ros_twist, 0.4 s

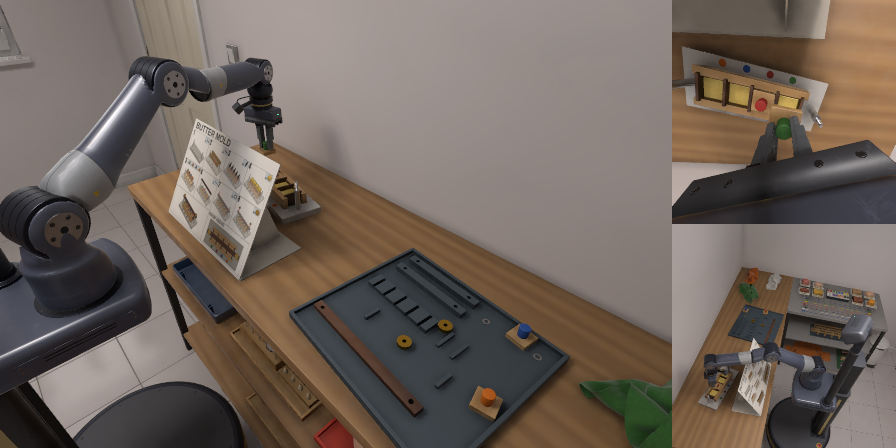R 678 216 158, 0 0 -100, -34 94 0, 20. Base. Camera 71 -801 649, 55 61 -57, 75 -67 0

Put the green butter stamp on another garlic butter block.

twist: {linear: {x: 0.007, y: 0.013, z: -0.072}, angular: {x: 0.00, y: 0.00, z: 0.00}}
gripper: {position: 0.011}
cmd_vel: {linear: {x: 0.000, y: 0.000}, angular: {z: 0.000}}
